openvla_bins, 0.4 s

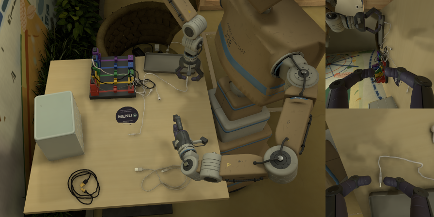R 115 -133 1414, -2 57 82, -99 -14 8, 22, tips 0 -24 130, 0 14 130. L 45 50 1175, -24 -62 75, 4 76 65, 18, tips 0 18 130, 0 -17 130. Base. Camera 1124, 1 -57 -82

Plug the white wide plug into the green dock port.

128 128 128 128 128 128 27 128 132 128 128 128 128 128 128 128 128 128 128 36 128 128 128 128 128 128 128 128 128
